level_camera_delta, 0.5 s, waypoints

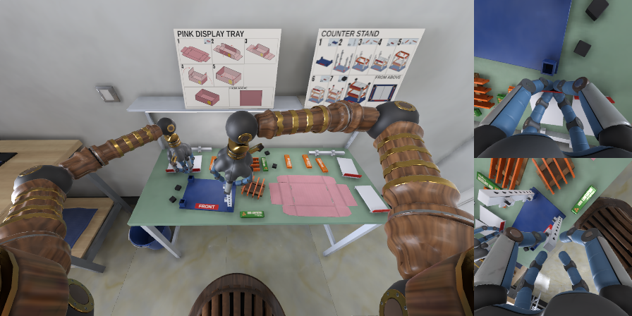R -26 511 367, -14 98 13, -18 10 -98, 44, tips 0 -32 179, 32 0 178, 0 32 178, -32 0 179. L -281 699 580, 14 99 -9, -63 2 -77, 6, tips 0 13 177, 12 1 178, -1 -12 178, -12 -1 178. Base. Head 0 46. Camera 765, 0 72 69, 100 0 0

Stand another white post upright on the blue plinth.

R602492558503539504502t500499500i500500501m500501500r499500499 L421462409511508499494t500491494i485496492m502517490r516503490 B500500500
